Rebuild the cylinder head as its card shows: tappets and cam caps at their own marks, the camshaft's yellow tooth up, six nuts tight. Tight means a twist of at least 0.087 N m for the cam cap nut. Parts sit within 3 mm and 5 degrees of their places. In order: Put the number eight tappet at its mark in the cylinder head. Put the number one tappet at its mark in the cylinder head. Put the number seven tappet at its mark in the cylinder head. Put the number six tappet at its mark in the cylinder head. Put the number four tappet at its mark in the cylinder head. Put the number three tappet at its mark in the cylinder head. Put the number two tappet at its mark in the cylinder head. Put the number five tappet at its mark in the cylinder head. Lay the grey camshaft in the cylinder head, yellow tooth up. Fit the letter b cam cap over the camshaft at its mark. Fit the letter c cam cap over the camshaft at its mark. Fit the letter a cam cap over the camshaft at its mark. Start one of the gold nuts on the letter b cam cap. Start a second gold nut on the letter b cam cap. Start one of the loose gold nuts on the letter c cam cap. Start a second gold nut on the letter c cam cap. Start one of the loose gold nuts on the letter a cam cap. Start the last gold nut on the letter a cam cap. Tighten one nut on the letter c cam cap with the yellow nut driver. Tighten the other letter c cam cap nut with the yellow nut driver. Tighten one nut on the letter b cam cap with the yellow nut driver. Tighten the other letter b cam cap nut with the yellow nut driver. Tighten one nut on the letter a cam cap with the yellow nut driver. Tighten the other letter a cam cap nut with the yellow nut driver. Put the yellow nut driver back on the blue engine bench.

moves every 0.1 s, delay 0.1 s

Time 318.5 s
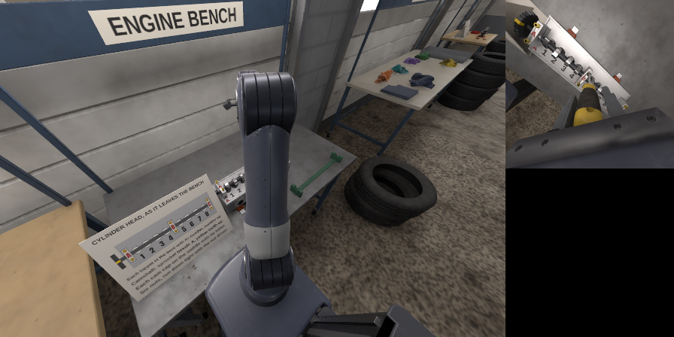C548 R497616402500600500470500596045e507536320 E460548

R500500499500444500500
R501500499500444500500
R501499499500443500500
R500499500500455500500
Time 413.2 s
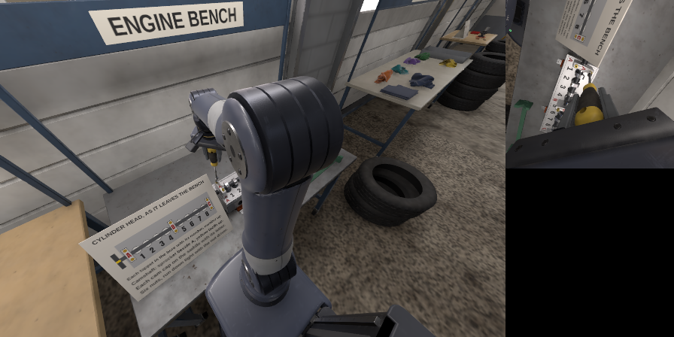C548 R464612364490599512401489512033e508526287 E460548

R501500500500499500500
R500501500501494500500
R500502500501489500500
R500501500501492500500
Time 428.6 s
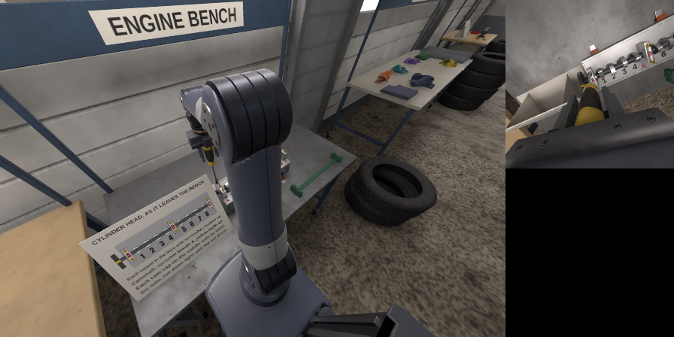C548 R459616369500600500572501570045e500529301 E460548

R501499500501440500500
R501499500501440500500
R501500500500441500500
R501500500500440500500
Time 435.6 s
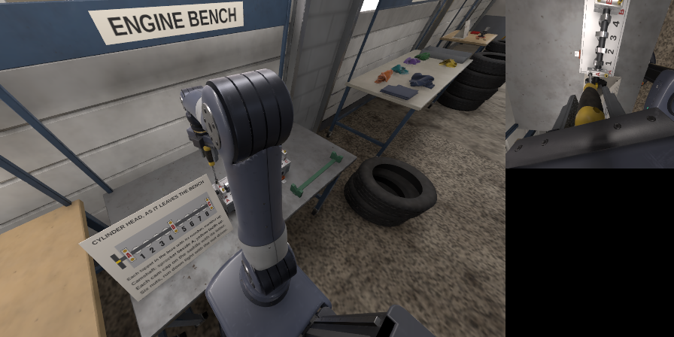C548 R459616369500600500594500466045e500529301 E460548

R501500500500439500500
R500500500500440500500
R500499500500440500500
R501499500500440500500
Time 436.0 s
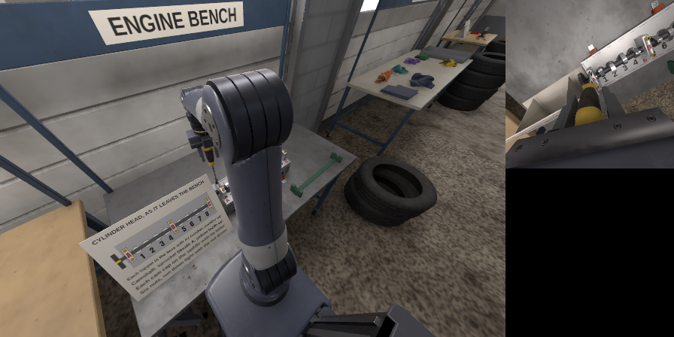C548 R459616370500600500579501561045e500529301 E460548

R501500500500439500500
R501500499501439500500
R500500499501439500500
R500499500500440500500
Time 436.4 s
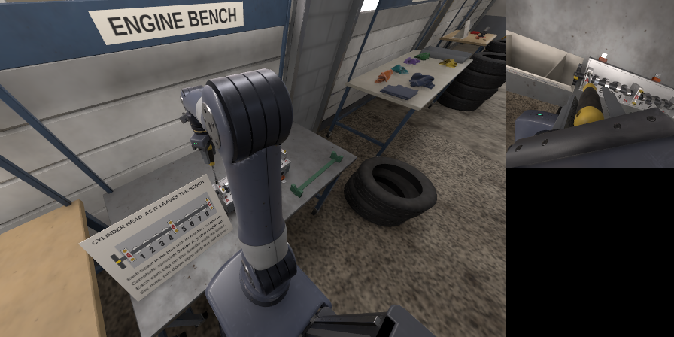C548 R459616369500600500502500600045e500529300 E460548

R501499500500439500500
R501500500500440500500
R501500500500440500500
R500500500500440500500
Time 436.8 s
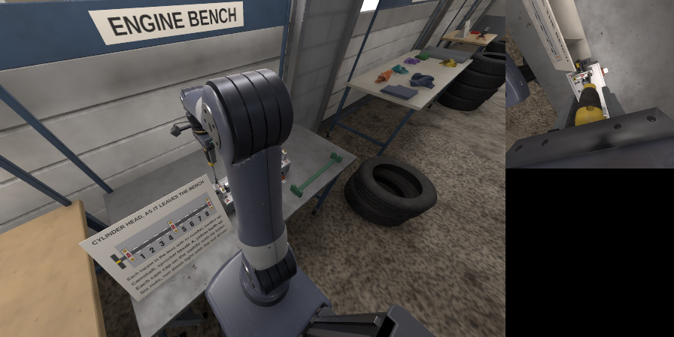C548 R459616370500600500422500563045e500529301 E460548

R500499500500440501500
R501499499500440501500
R501500500501454500500
R501500500501477500500
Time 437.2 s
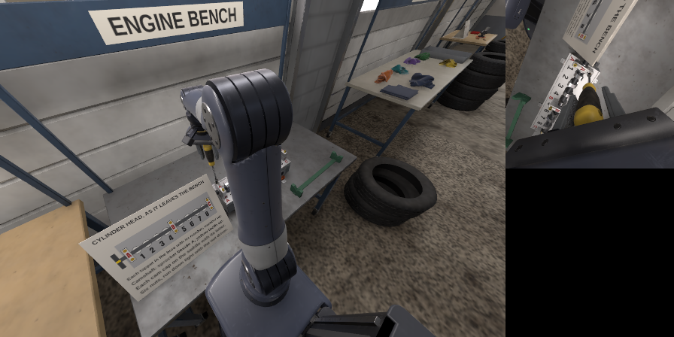C548 R459616369500600499402499481045e500529301 E460548

hold
hold
R500499499500500500460
R500499499500500500460
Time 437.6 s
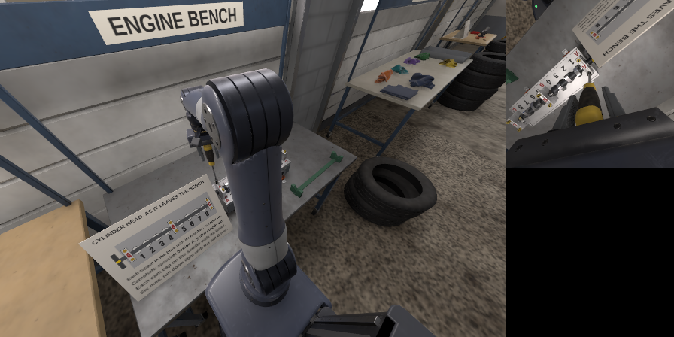C548 R459616370500600500405500470044e500529301 E460548

R501500500500500500460
R501500500
R501500500500505500500
R501500500500525500500
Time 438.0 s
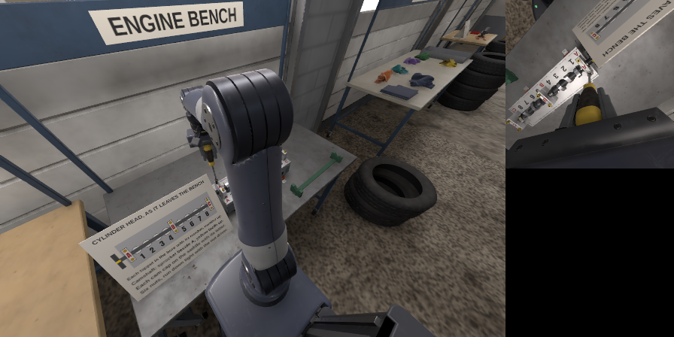C548 R459616369500600500405500470029e500529301 E460548

R501500500500547500500
R501500500500559500500
R500500500500559500500
R500500500499560500500
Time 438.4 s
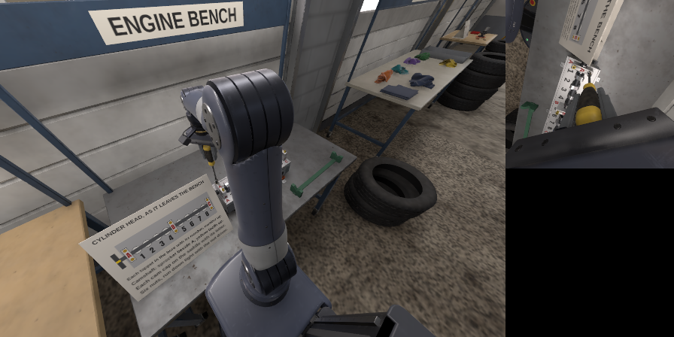C548 R459616370499600500408499538029e500529300 E460548

R500500500499560500500
R501500499499560500500
R500500499500561500500
R500500499499561500500
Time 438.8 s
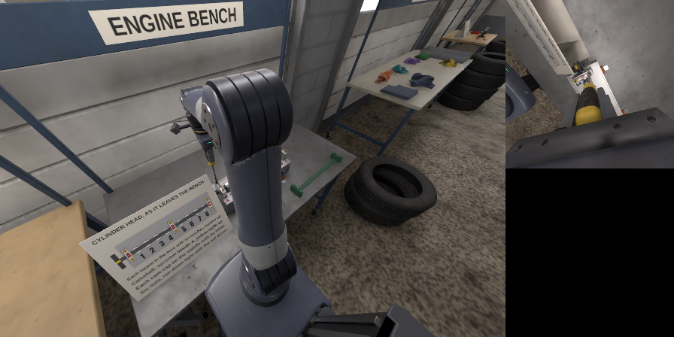C548 R459616370500600500473500596029e500529300 E460548

R500500500499559501500
R501500499499559501500
R500500499500560501500
R500500499500561501500
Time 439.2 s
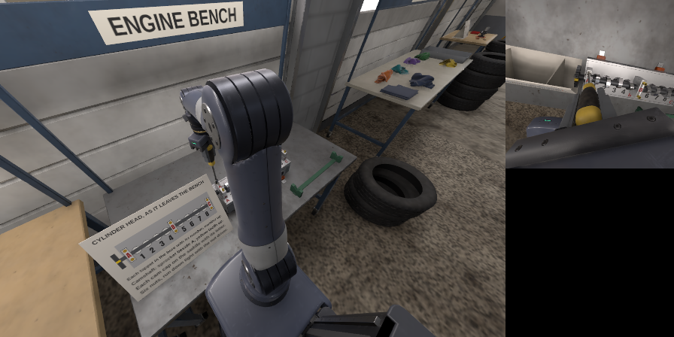C548 R459616370500600500558500582029e500529300 E460548

R500500500499560501500
R500500500499560501500
R500500500500561501500
R500500499500560501500
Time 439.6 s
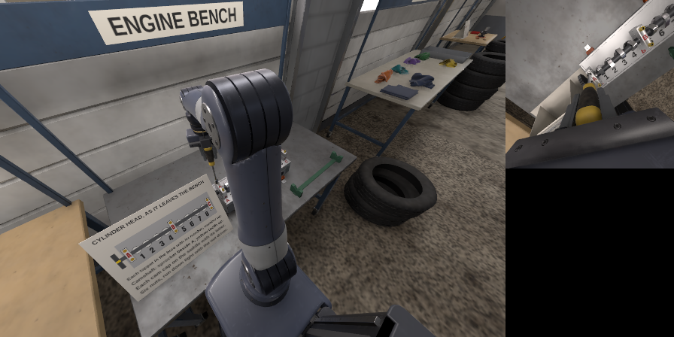C548 R459616369501600500600499505029e499529301 E460548

R500500500500560501500
R500500500500561501500
R500500500500561501500
R500500500500559501500
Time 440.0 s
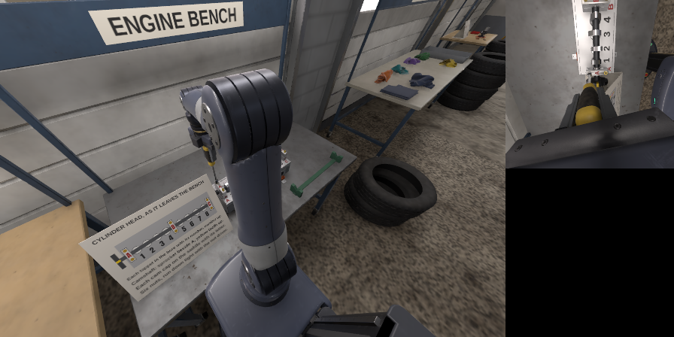C548 R459616369500600500566500425029e500529301 E460548

R500500500500560501500
R500500500500560500500
R500500500500560500500
R500500500500560500500
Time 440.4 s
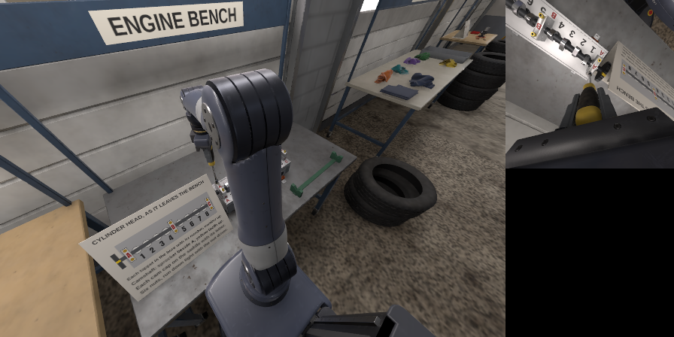C548 R459616369500600500484500401029e500529301 E460548

R501500500500557500500
R501500500500536500500
hold
hold
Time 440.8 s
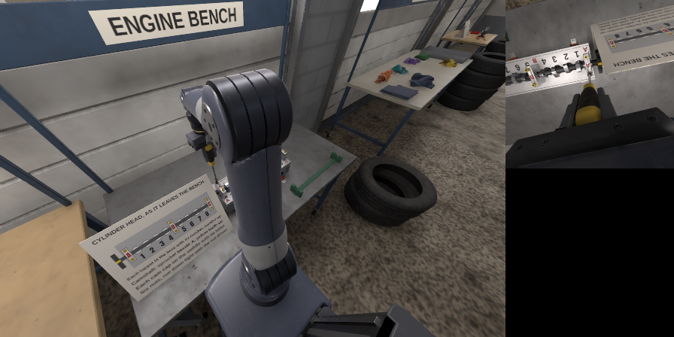C548 R459616370500600500427499432029e500529301 E460548

R500500500500500500500
hold
R500500500500500500516
hold
hold
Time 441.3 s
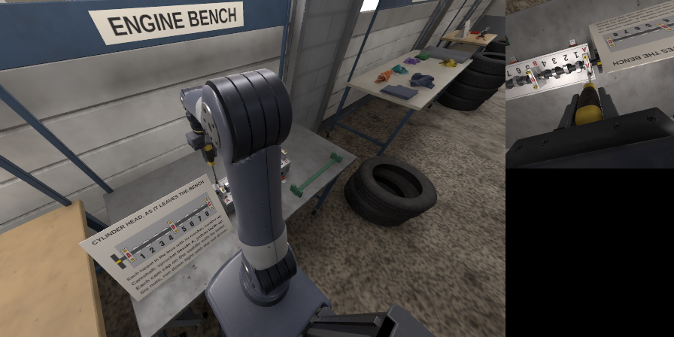C548 R459616370500600500427500432042e500529301 E460548

hold
R501499499500496500500
R501499499501475500500
R501500500501453500500
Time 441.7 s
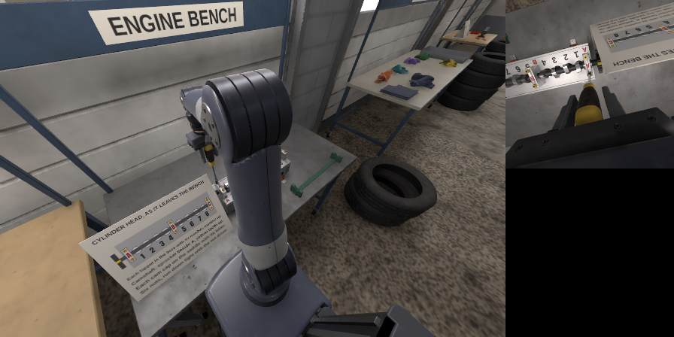C548 R459616369500600500438500422045e500529301 E460548

R501500500500442500500
R501500500500441500500
R500499500500439501500
R500499499500439500500
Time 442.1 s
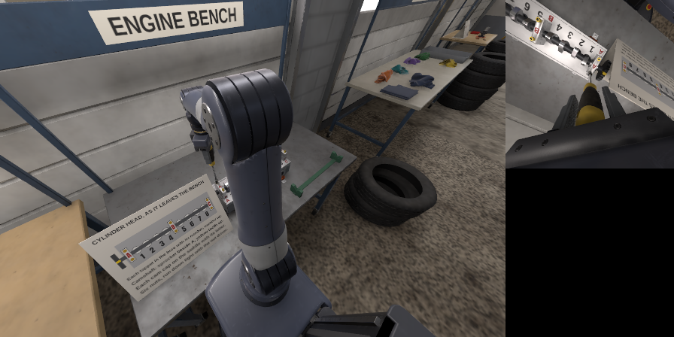C548 R459616370499600500521500402045e500529301 E460548

R501500499500440500500
R501500500500440500500
R501499500500441500500
R501499500500440500500
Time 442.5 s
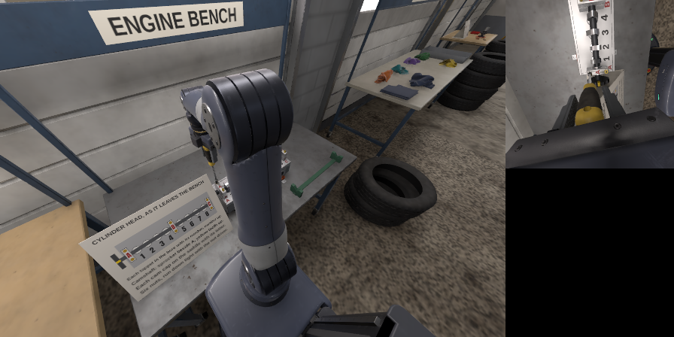C548 R459616369500600500590500455045e500529301 E460548

R500500500500441500500
R500500500500440500500
R501500500500441500500
R501499499500440500500
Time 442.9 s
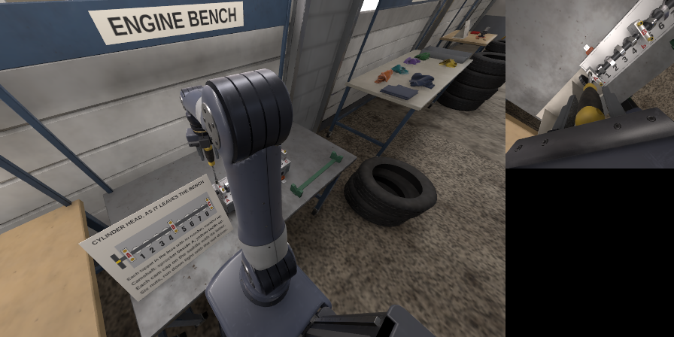C548 R459616370500600500595500531045e500529301 E460548

R501499499500440500500
R500500500500443500500
R500500500500465501500
R501500500500488501500
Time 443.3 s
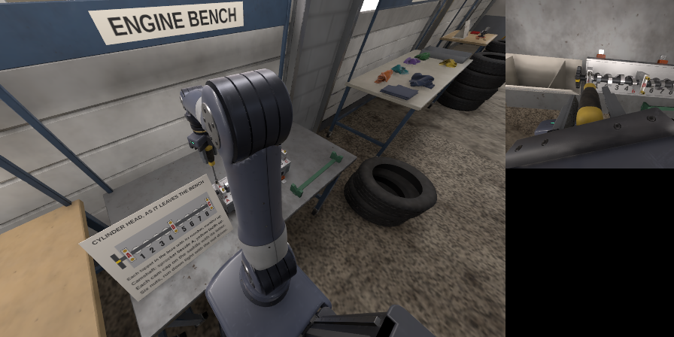C548 R459616369500600500539501592045e500529301 E460548

hold
hold
R500499500500500500460
R500499500500500500460
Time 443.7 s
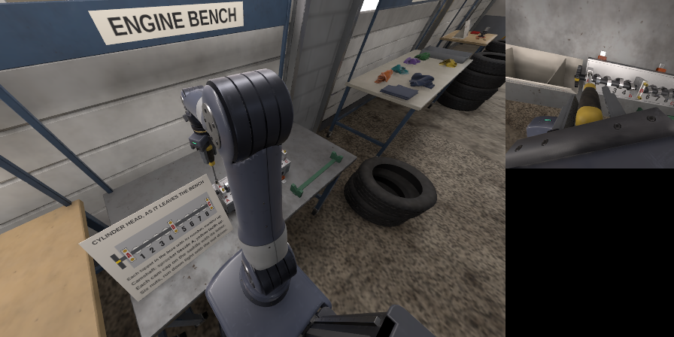C548 R459616370499600500537501593039e500529301 E460548

R500500499500500500461
R501500499
R501500500500504500500
R501500500500522500500
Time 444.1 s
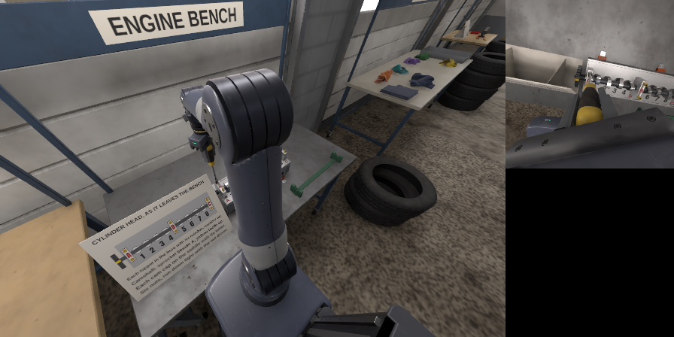C548 R459616370499600500539501592032e500529301 E460548

R501500500500541500500
R501500500500550499500
R501500500500553499500
R501500499500552500500
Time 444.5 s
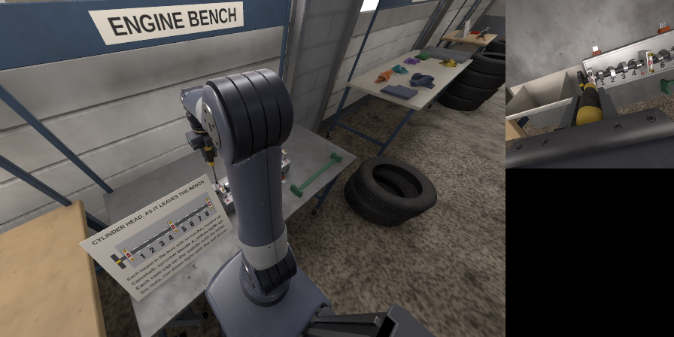C548 R459616370500600500588500547032e500529301 E460548

R501500499500553500500
R501500499499552500500
R500500500499553500500
R500500500499553500500
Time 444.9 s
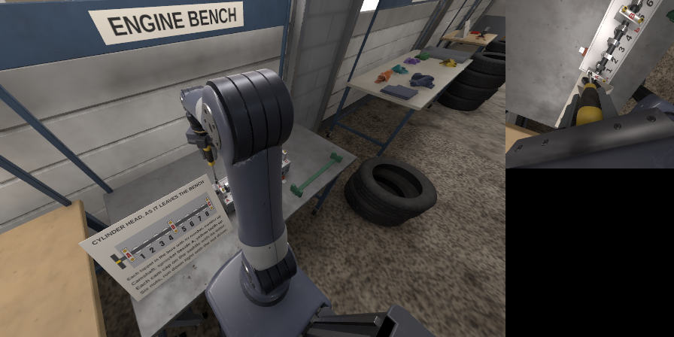C548 R459616370500600500596500471032e500529301 E460548

R500500499499552500500
R501500499500552501500
R501500499500552501500
R500500500499552501500
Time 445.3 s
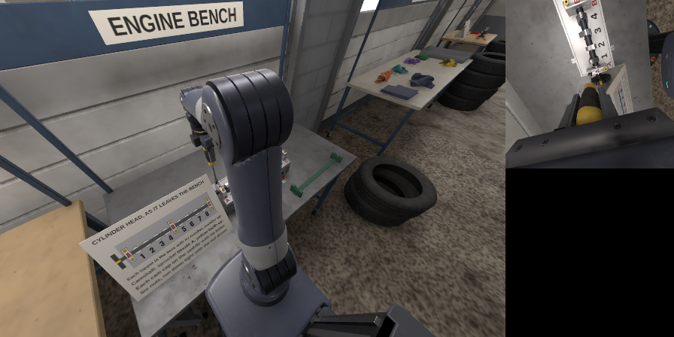C548 R459616370500600501548501412032e500529300 E460548

R500500500499551500500
R500500500500540500500
R500500499500526501500
R500500500500513501500
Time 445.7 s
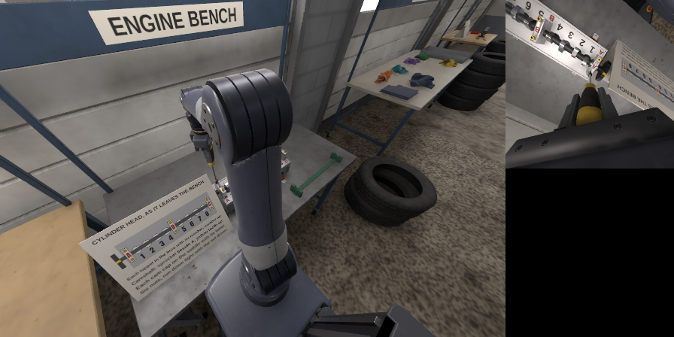C548 R459616369500600500492500400031e500529301 E460548

R501500500500505500500
R501500500
hold
R501500500500501500519
hold
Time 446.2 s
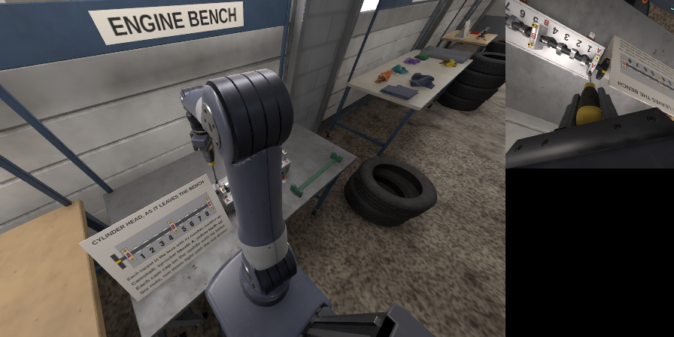C548 R459616370499600500488500401031e500529301 E460548

hold
hold
R500499499500497500500
R501498499500484500500
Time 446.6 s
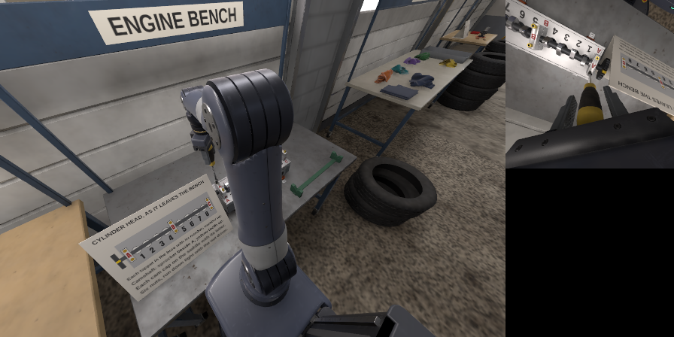C548 R459616370499600500488500401050e500529301 E460548

R501497500500470500500
R501496500499459503500
R500496499497455508500
R500497499492463517500
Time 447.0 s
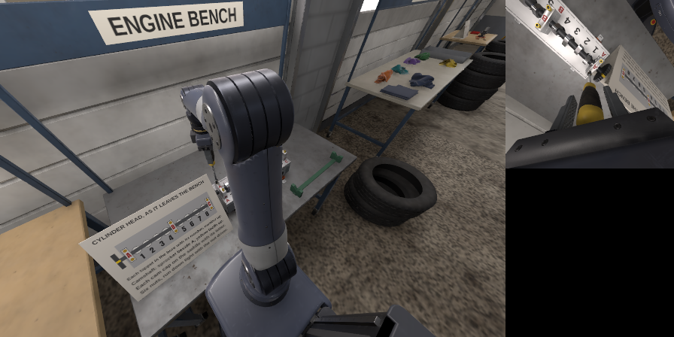C548 R459615369497600498535499407050e501529301 E460548

R499498498486474524500
R499499498482486527500
R498499498480494527500
R498498498479498527500
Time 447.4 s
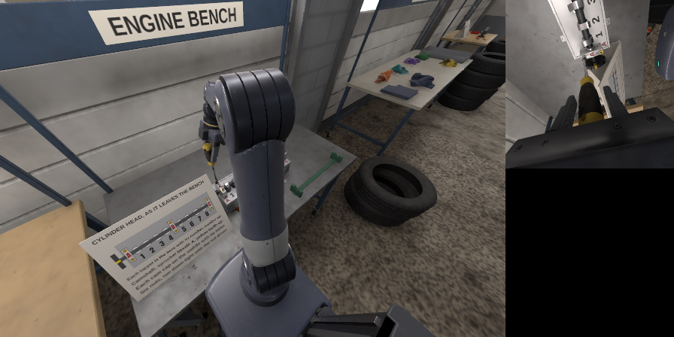C548 R459614368467590472564500423050e503532311 E460548

R499497498479500526500
R500497499479500525500
R500497499479500524500
R500496499480500523500
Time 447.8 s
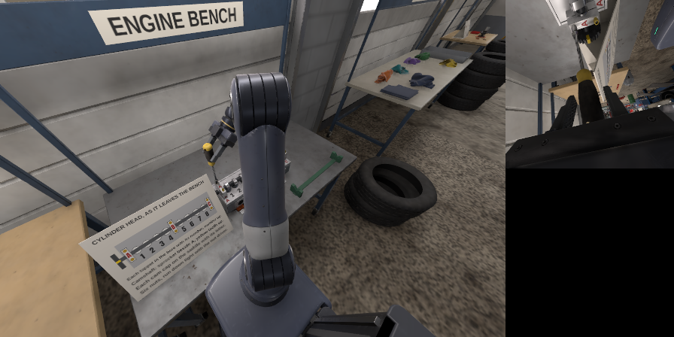C548 R458613368438559448565501424050e506539327 E460548

R501496500482500521500
R501497500489500513500
R500499499495500506500
hold
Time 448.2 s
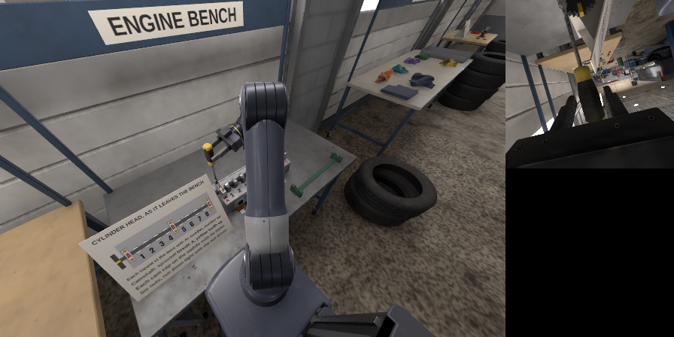C548 R458612368427530438565500424050e507545336 E460548

hold
hold
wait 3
R500499498
hold
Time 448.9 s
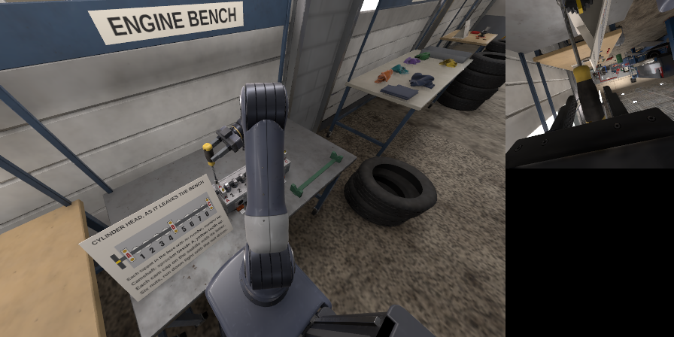C548 R458612368427529438565500424050e507545336 E460548

hold
hold
R501500500500500500460
R501500499500500500460
R500500499500500500460
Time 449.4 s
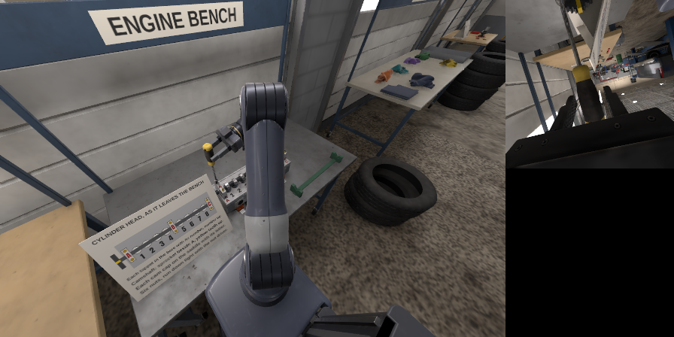C548 R458612368427529438565500424042e507545336 E460548

R500499499500500500462
hold
hold
R500497499
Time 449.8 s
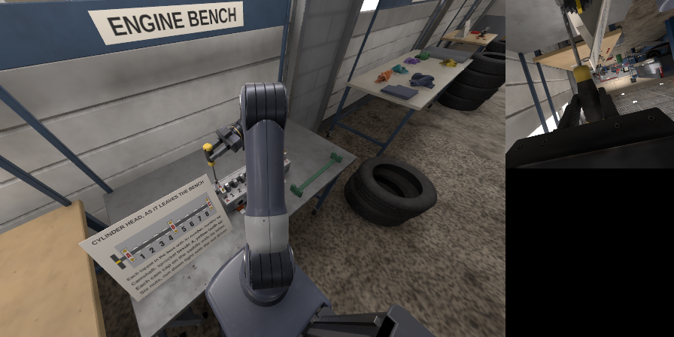C548 R458612368427529438565500424033e507545336 E460548

R500493499
R501489499
R501488499
R497483499501500499500
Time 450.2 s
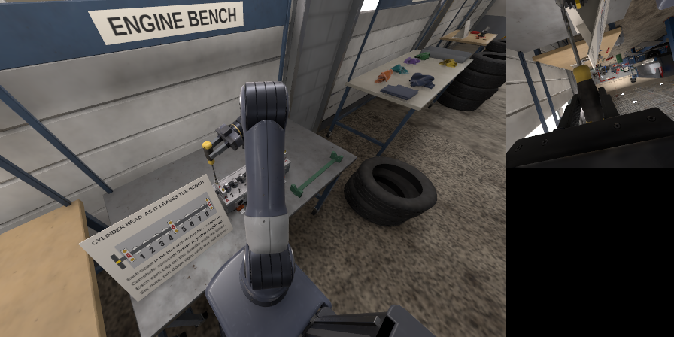C548 R458608368427529438565500424033e507544334 E460548

R491475498503500496500
R480483496508500491500
R466506493513501485500
R458525491516502481500
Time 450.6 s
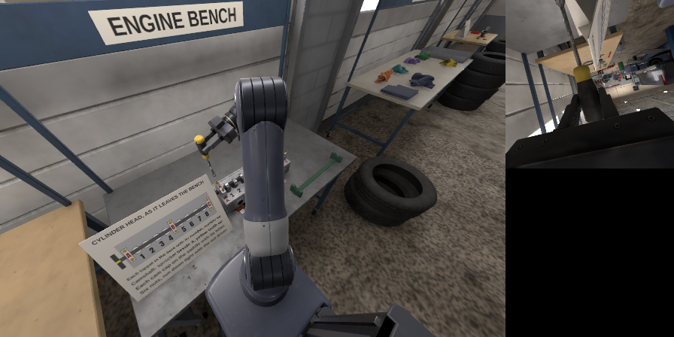C548 R452602367431541441565500424033e505540328 E460548

R456533492517502480500
R458534493516501481500
R460534493516501481500
R459534493517502480500
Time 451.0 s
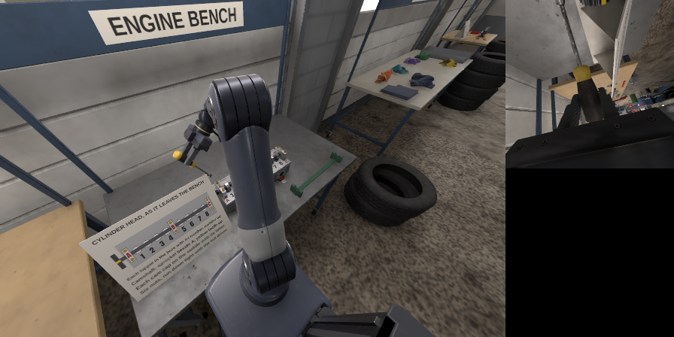C548 R431619363449575458563500423033e493537319 E460548

R459533493517502480500
R460532494516501480500
R460532494516501479500
R460531494516502480500
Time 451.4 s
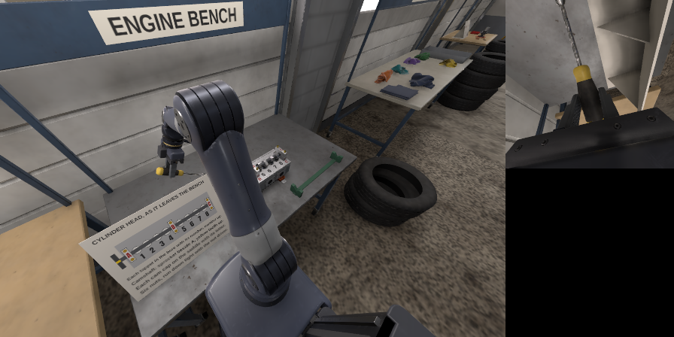C548 R413633360475595480562499422033e479540316 E460548

R459532493516502480500
R462533494515501481500
R466535495514501483500
R470539495512501484500
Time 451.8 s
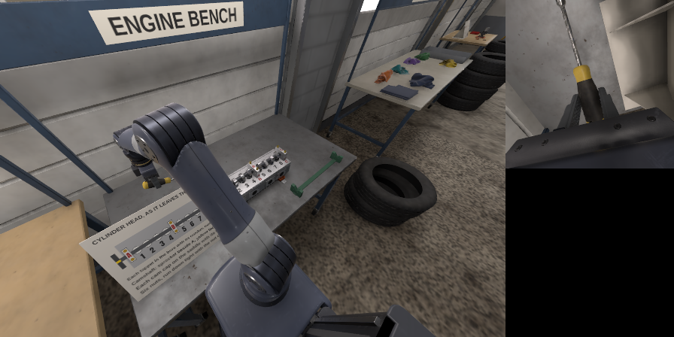C548 R398646358500600500561500420033e464548315 E460548

R474543495511501486500
R479546497509500489500
R484549497506500492500
R490551498504500495500
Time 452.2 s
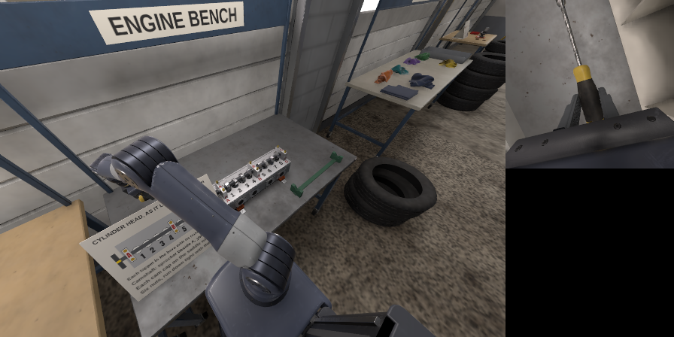C548 R386668356521597515560500420033e442571315 E460548

R496552499503500498500
R499547499501500499500
R501536500
R501522500
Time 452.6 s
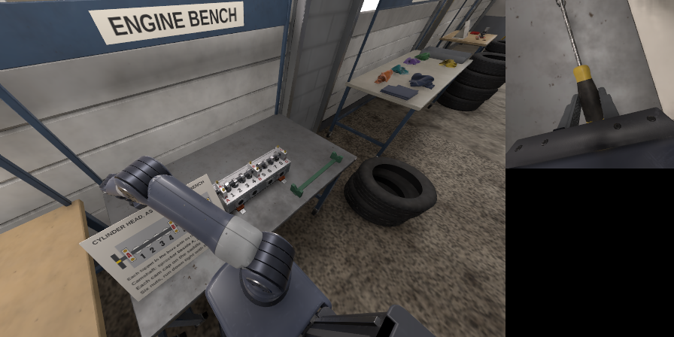C548 R385687355524596517560500420033e436582316 E460548

R502510500
R501502500
hold
hold
hold
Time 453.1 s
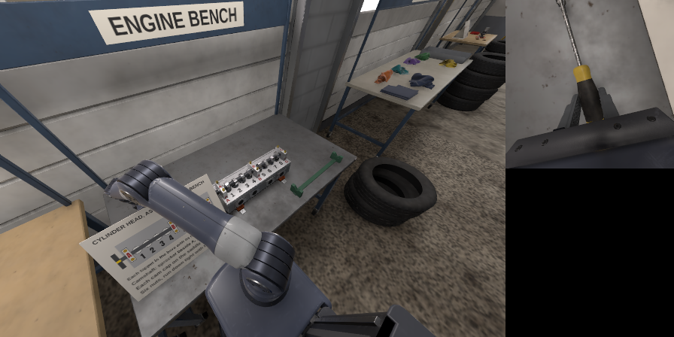C548 R385691355523596517560500420033e434586317 E460548

hold
R502498500
R502498501
hold
R502499500
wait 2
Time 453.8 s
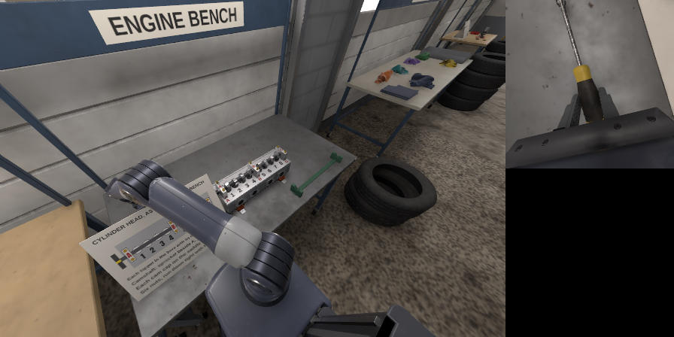C548 R385691356523596517560500420033e435586317 E460548

R501499500
R501501500
R501503500
R501504500
R501503500
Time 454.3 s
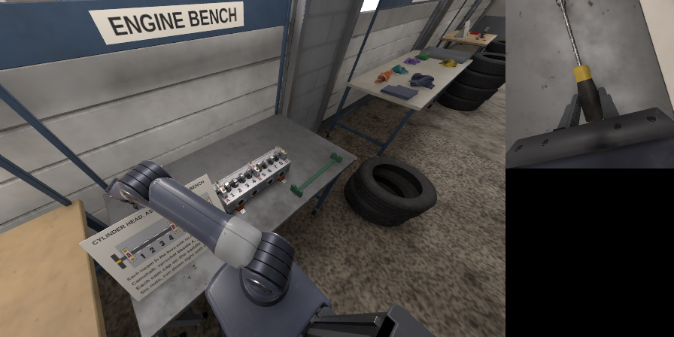C548 R385692356523596517560500420033e434587317 E460548

R501499500
hold
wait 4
R501499500500500500513
hold
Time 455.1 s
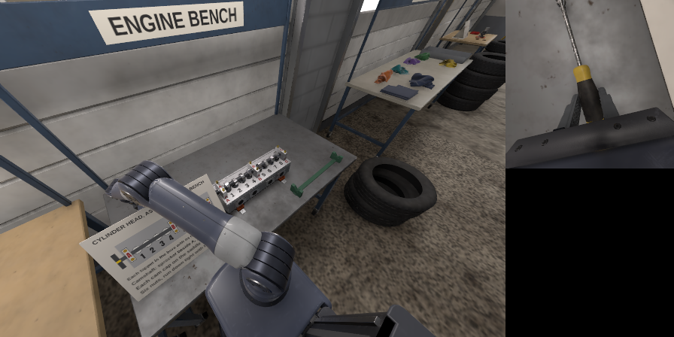C548 R385692356523596517560500420034e434587317 E460548

R502499500501500500500
hold
R501498499
R501486499
